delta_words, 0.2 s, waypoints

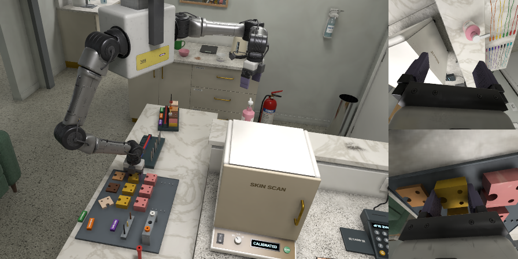R -232 1103 1176, 0 100 0, 99 0 -15, 54. L 291 575 1260, 0 100 0, 62 0 79, 94. Base. Camera 1134, 4 56 83, 100 -7 0

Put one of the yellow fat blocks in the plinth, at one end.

R up 9 close 9 B500500500
